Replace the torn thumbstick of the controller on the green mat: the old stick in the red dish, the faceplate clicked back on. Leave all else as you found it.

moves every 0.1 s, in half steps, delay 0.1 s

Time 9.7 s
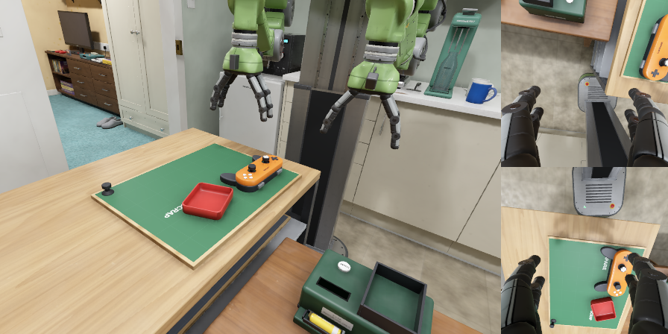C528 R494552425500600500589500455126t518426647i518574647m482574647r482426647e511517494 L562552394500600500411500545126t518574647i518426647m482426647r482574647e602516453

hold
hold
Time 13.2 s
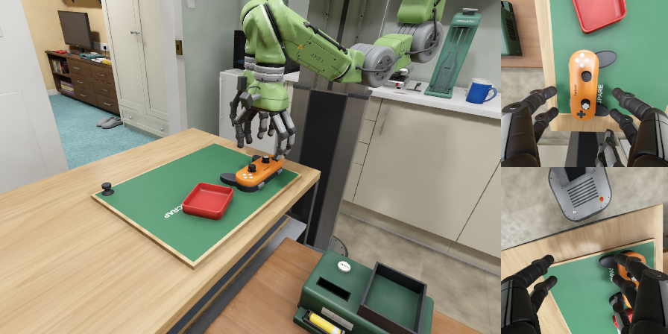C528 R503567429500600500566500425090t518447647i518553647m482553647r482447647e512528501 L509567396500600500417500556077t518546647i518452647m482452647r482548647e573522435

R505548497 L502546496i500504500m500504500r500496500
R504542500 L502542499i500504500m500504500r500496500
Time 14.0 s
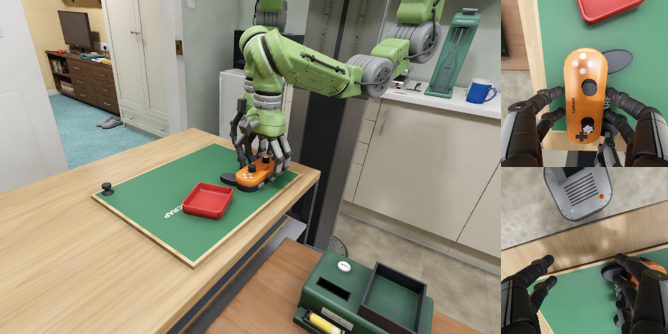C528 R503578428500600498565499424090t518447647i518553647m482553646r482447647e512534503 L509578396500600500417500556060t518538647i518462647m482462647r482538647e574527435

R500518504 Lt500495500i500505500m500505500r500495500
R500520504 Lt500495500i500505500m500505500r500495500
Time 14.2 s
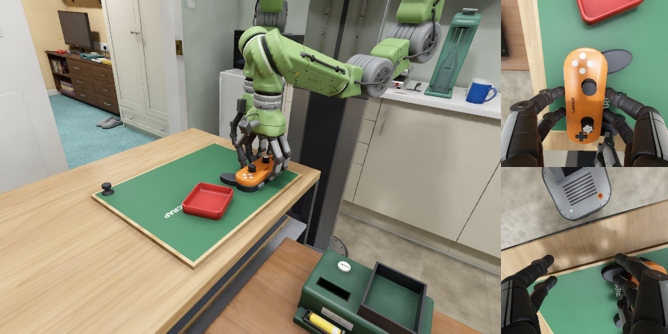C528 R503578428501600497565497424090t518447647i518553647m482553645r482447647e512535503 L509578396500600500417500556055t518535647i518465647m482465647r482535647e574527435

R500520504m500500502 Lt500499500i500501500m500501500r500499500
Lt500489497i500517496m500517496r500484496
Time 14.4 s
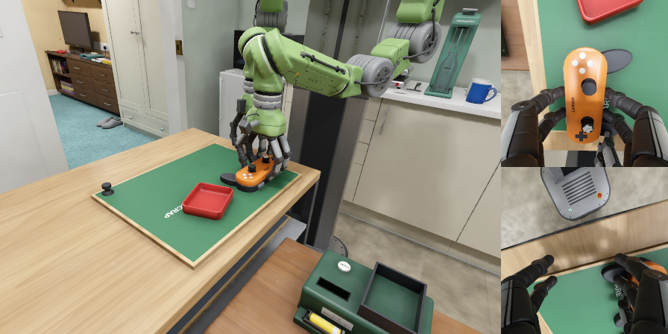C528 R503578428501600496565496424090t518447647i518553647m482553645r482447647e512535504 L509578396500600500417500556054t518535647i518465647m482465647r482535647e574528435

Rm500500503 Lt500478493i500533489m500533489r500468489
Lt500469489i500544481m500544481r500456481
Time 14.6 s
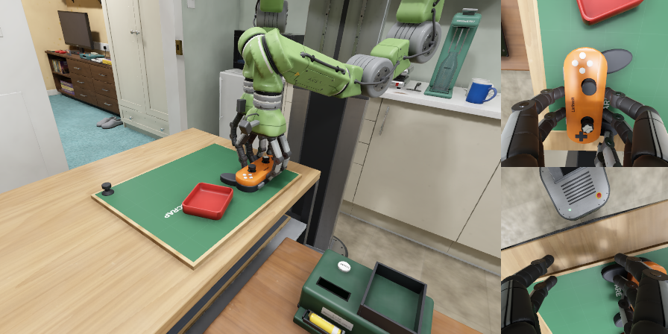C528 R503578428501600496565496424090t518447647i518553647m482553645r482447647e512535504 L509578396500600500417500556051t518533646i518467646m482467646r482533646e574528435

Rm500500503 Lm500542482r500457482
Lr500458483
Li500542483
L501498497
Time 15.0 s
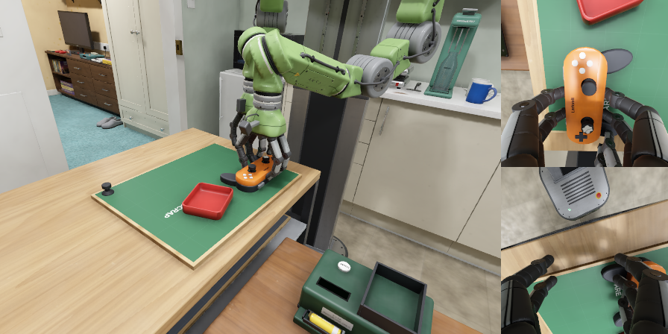C528 R503578428501600495565496425090t518447647i518553647m482553646r482447647e512535504 L509578396500600500417500556049t518532646i518467646m482467646r482533646e574528435

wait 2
L501494497
Rm500500503 L501488497
R500522504 L501482497
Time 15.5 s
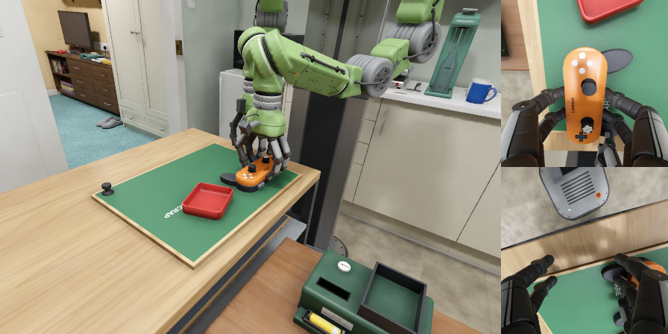C528 R503578428501600495565495425090t518447647i518553647m482553646r482447647e513535504 L509578396500600500417500556049t518532646i518467646m482467646r482533646e574527435

R500524504 L499478498
R500526504m500500502 L500478500
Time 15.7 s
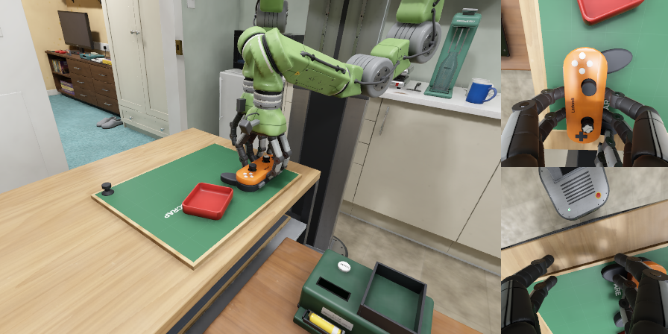C528 R503578428501600495566495425090t518447647i518553647m482553647r482447647e513535504 L509576396500600499417500556049t518532646i518467646m482467646r482533646e574526435

L501480497
R501518502 L501476497
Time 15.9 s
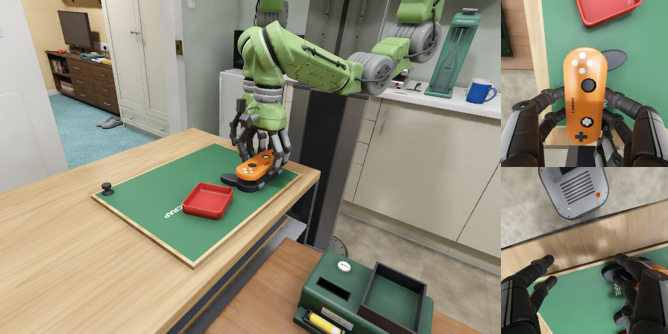C528 R503578428502600494565495425090t518447647i518553647m482554647r482447647e513535504 L509574396500600499417500556049t518532646i518467646m482467646r482533646e574525435

R501510502 L501474497
R503502501 L501476497
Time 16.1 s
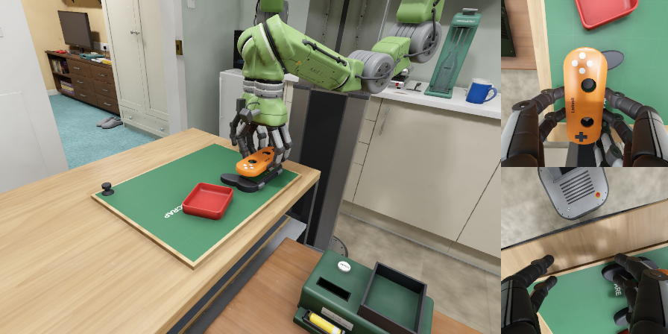C528 R503578428502600495565495425090t518447647i518553647m482553647r482447647e513535504 L509571396500600500417500556049t518532646i518467646m482467646r482533646e573524434

R503494501m500499501 L502480499
L502488499
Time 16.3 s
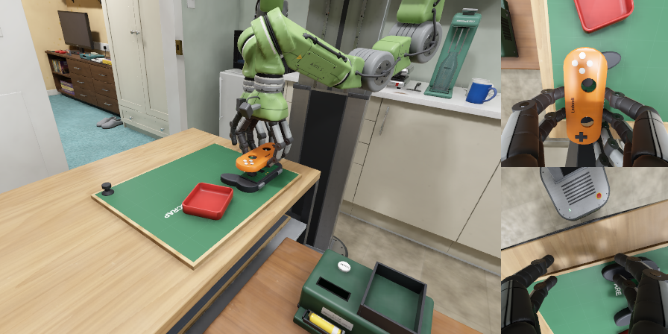C528 R503577428501600497565497424090t518447647i518553647m482553648r482447647e512534503 L509568395500600500417500556049t518532646i518467646m482467646r482533646e573523434

R503498501m500500499 L501494502
hold
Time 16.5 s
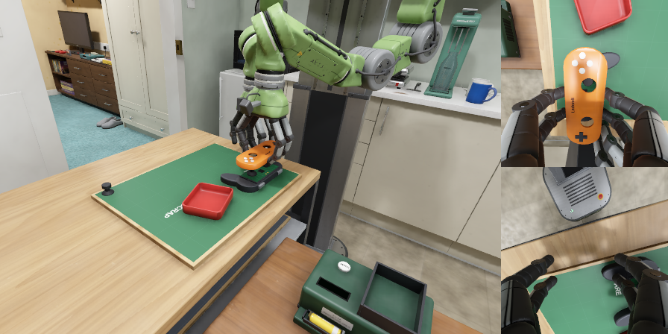C528 R503577428500600499565499424090t518447647i518553647m482553648r482447647e512534502 L509567395500600500417500556049t518532646i518467646m482467646r482533646e573523434

Rm500500498
hold
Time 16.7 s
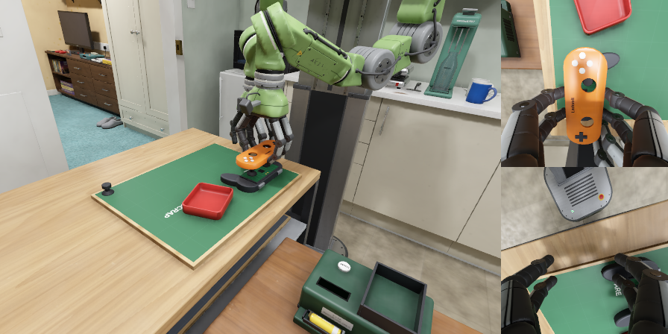C528 R503577428500600499565500424090t518447647i518553647m482553647r482447647e512534502 L509567395500600500417500556049t518532646i518467646m482467646r482533646e573522434

hold
L501500502
L502502503
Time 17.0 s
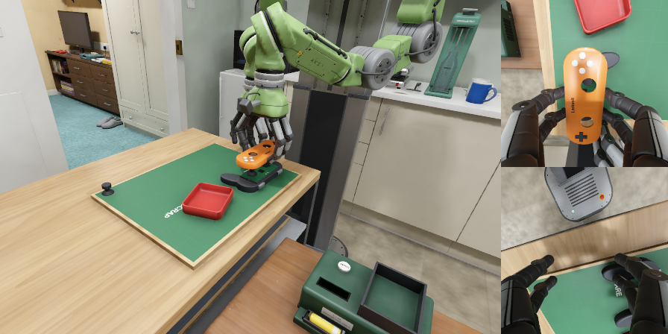C528 R503577428500600500565500424090t518447647i518553647m482553646r482447647e512534502 L509567395500600500417500556049t518532646i518467646m482467646r482533646e573523434

hold
hold
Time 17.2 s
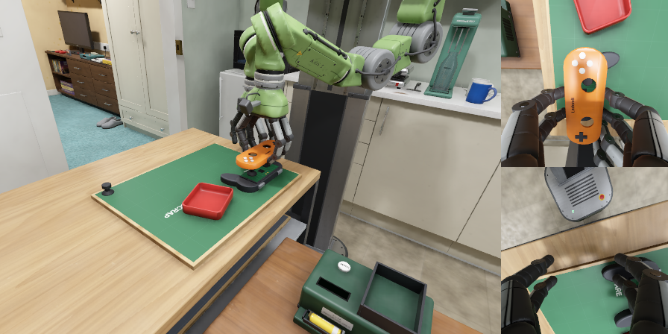C528 R503577428500600500565500424090t518447647i518553647m482553646r482447647e512534502 L509568396500600500417500556049t518532646i518467646m482467646r482533646e573523434

hold
R501472502t500506500i500495500m500494500r500505500 L537498498
R502448496499500503500t500511500i500489500m500488500r500511500 L573498497
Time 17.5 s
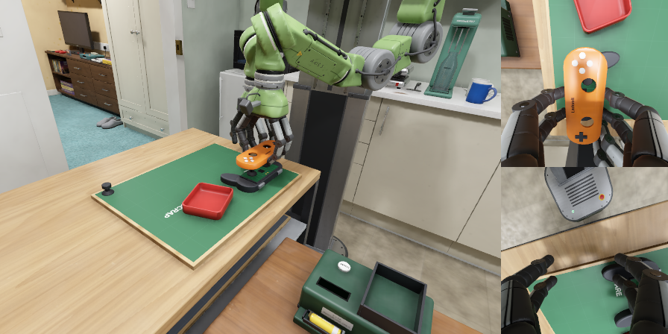C528 R503577428500600500565500424090t518447647i518553647m482553646r482447647e512533502 L510568396500600500417500556049t518532646i518467646m482467646r482533646e575523435

R512448474492500510500t500511500i500488500m500487500r500512500 L598498495
R519464451484500517500t500508500i500488500m500487500r500512500 L610500495
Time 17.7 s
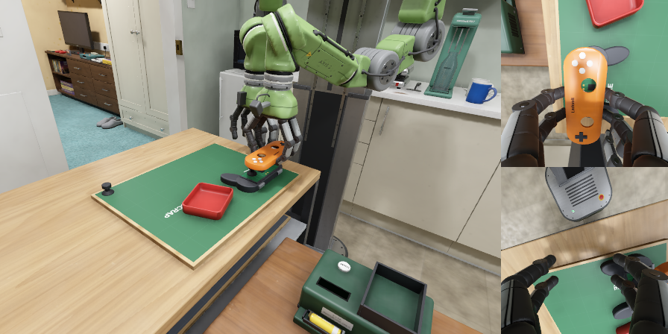C528 R503570427498600499565500424076t518455647i518546647m482545646r482454647e512531500 L519568395500600500417500556049t518532646i518467646m482467646r482533646e583524438

R519478436480500522500i500488500m500488500r500512500 L613500493
R520488434480500524500t500504500i500488500m500488500r500512500 L611500493
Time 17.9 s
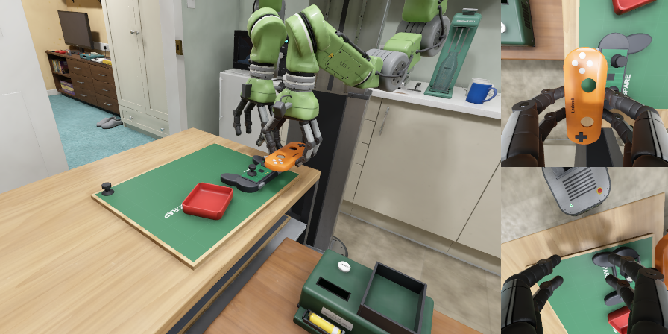C528 R505567420491599492565500424065t518459647i518540647m482538646r482460647e511532496 L531568394499600500417499556049t518532646i518467646m482467646r482533646e591524443

R520492434480500524500t500507500i500494500m500495500r500506500 L600500494
R518494437480500522500t500511500i500495500m500495500r500505500 L585500497
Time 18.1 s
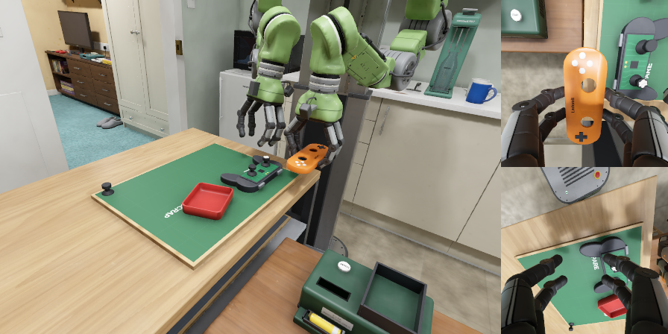C528 R507566413482597485565501424055t518461647i518533647m482531646r482467647e511534492 L542568394499600500417499556049t518532646i518467646m482467646r482533646e597524447

R517496447483500518500t500503499i500494499m500495499r500505499 L562500497
R512502459485498514500t500511497i500479495m500480495r500521495 L539500499
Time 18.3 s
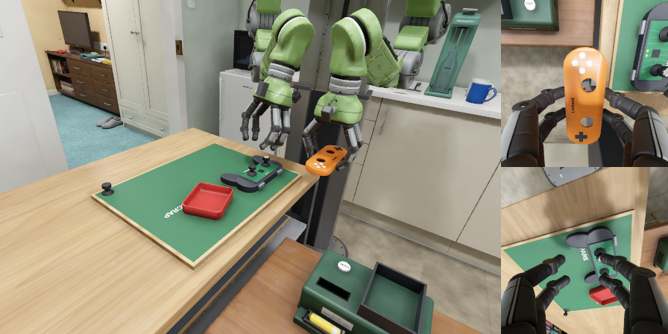C528 R508565406475594479565501424047t518468647i518531647m482530646r482469647e512535488 L551568393499600500417499556049t518532646i518467646m482467646r482533646e600523451

R508510474491498508500t500504500i500498500m500499500r500502500 L519500500
R504514488495500503500t500511498i500489497m500489497r500511497
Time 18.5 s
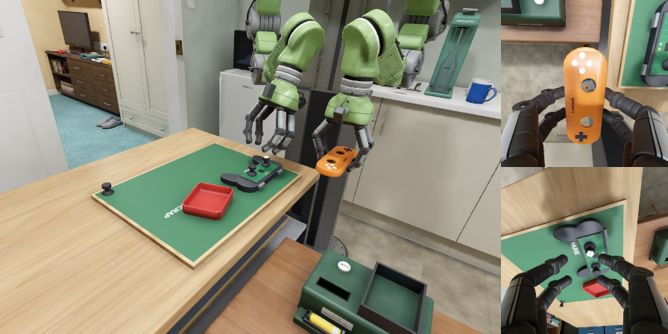C528 R509566401470592475566500425033t518472645i518520645m482520644r482479645e513537487 L554568393499600500417500556049t518532646i518467646m482467646r482533646e601523452

R501510497497500502500t500499501i500509502m500509502r500491502 L501498502
Rm500507502
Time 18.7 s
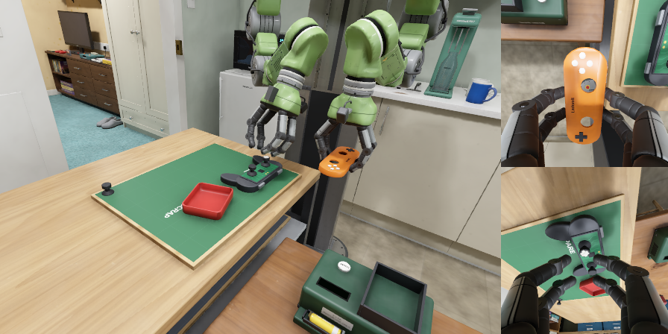C528 R510568400469591474565500424027t518476645i518520645m482519644r482480645e513537487 L554568393500600500417500556049t518532646i518467646m482467646r482533646e601523452

L501500502500498500500
Rt500498501
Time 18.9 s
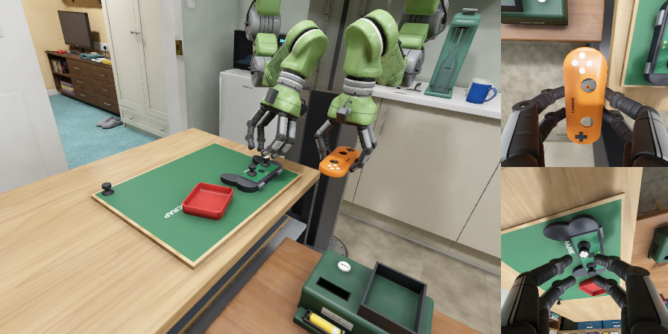C528 R510568400469591473566500425036t518473646i518526646m482526646r482474646e513537487 L554568393500600500417500556049t518532646i518467646m482467646r482533646e601523452

hold
hold
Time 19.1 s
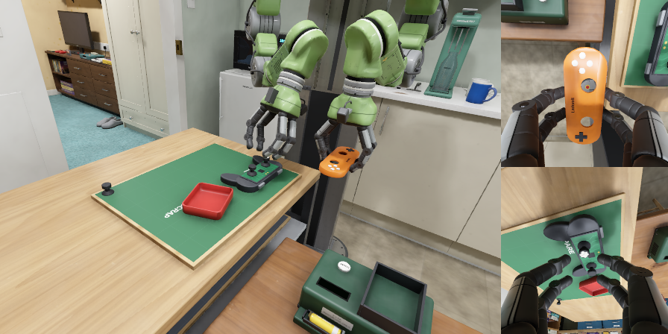C528 R510568400469591473566500425040t518472647i518528646m482528647r482472646e513537487 L554568393500600500417500555049t518532646i518467646m482467646r482533646e601523452

hold
hold
R499500503
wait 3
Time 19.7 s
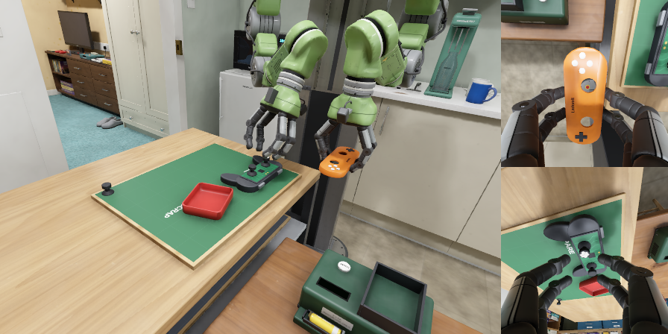C528 R509568400469591473566500425040t518472647i518528646m482528647r482472646e513537488 L554568393500600500417500555049t518532646i518467646m482467646r482533646e601523452

R498508501t500506500i500495500m500494500r500505500
R497518499t500511500i500489500m500489500r500511500
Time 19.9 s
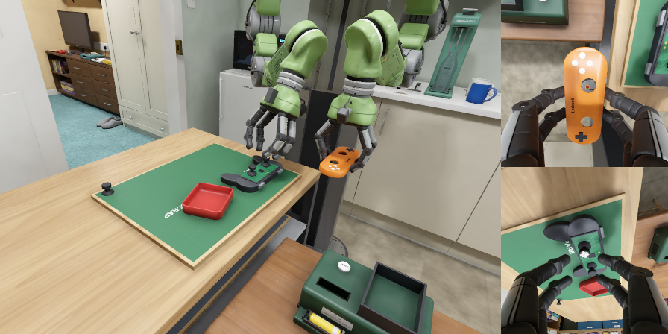C528 R509569400469591473566500425038t518473647i518527646m482527647r482473646e513538488 L554568393500600500417500555049t518532646i518467646m482467646r482533646e601523452

R500518500t500512500i500489500m500488500r500511500
R501514502t500505500i500490500m500495500r500511500
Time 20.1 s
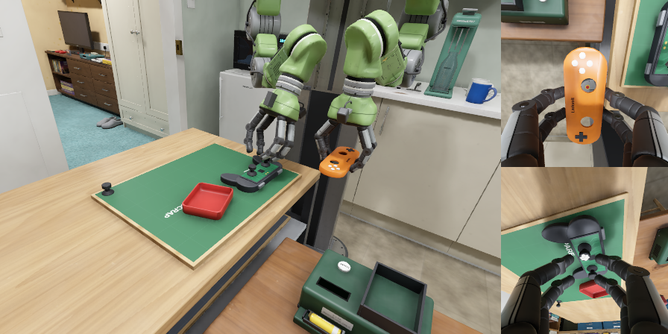C528 R509571400469591473566500425022t518482647i518520646m482519647r482480646e513538488 L554568393500600500417500555049t518532646i518467646m482467646r482533646e601523452

Rt500505500i500495500m500494500r500505500
R499502503t500501500i500499500m500498500r500501500
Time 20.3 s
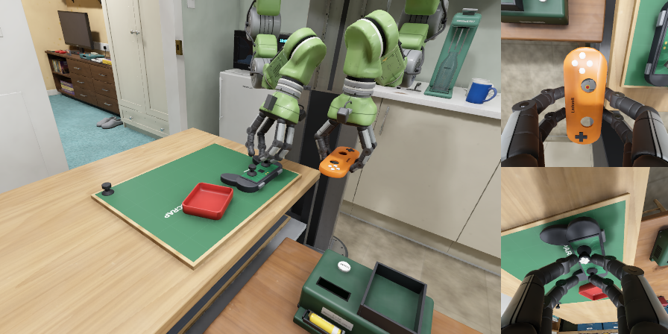C528 R509572400469591473566500425016t518484647i518516647m482517647r482485646e513539488 L554568393500600500417500555049t518532646i518467646m482467646r482533646e601523452

R499498503t500507498i500493497m500490497r500506497
R498492501t500511495i500485493m500485493r500514494
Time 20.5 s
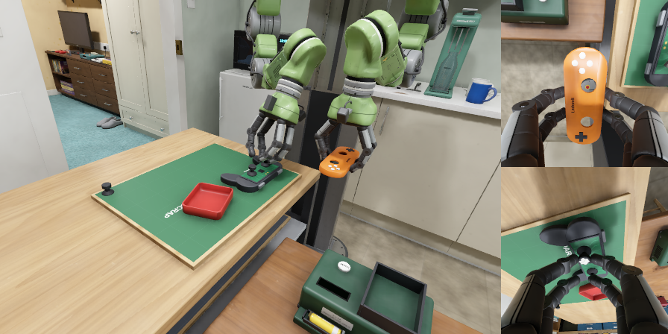C528 R509572400469591473566500425015t518485647i518516646m482514646r482486646e513539488 L554568393500600500417500555049t518532646i518467646m482467646r482533646e601523452

R494466494500502500500t500513494i500481491m500482491r500517492
R484444482500504500500i500482492m500488494
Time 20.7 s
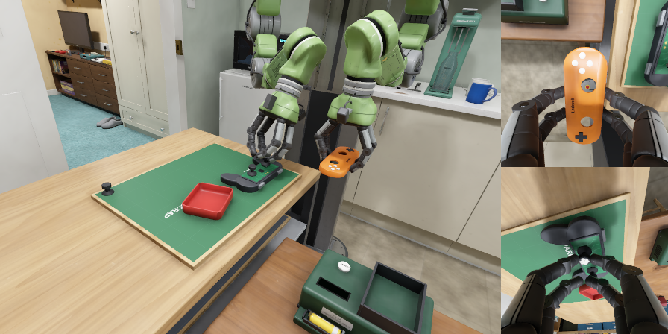C528 R509569400469591473565500424012t518486646i518515645m482505642r482493643e513538487 L554568393500600500417500555049t518532646i518467646m482467646r482533646e601523452

R464456454500510500500t500513495i500481492m500490496r500510496
R443484427500514500500
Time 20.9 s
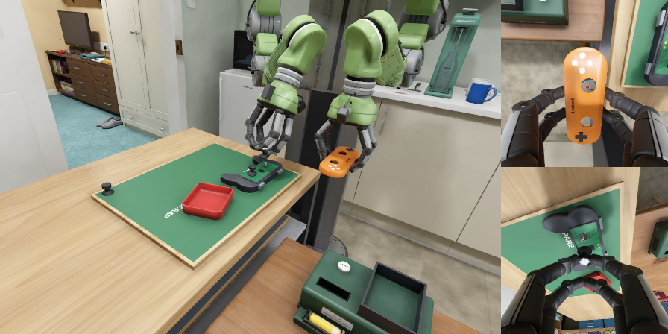C528 R505564395468591474563500422012t518486646i518515645m482505642r482494642e513536481 L554568393500600500417500555049t518532646i518467646m482467646r482533646e601523452

R433500415500516500500e494482414
R430504414500518500500e489478415
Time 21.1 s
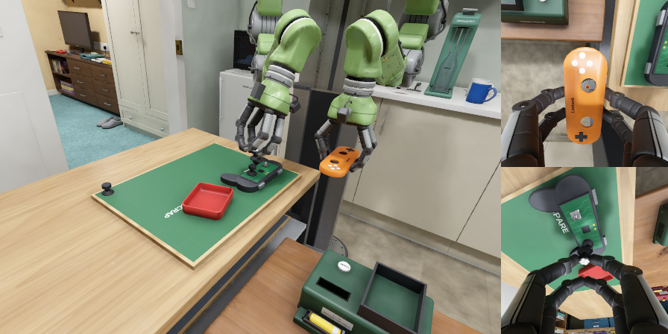C528 R498564386467592477558500419012t518486646i518515645m482505643r482494643e513534472 L554568393500600500417500555049t518532646i518467646m482467646r482533646e601523452

R431502416498518501500
R432504417498516501500
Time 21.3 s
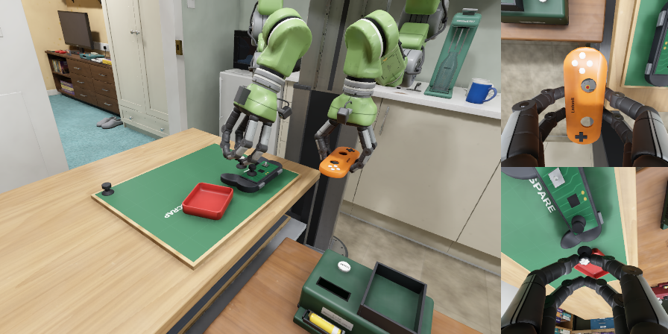C528 R490564377465592480552501415012t518486646i518515645m482505643r482494643e511532463 L554568392500600500417500555049t518532646i518467646m482467646r482533646e601523452

R439506425498514501500
R450512439498512501500
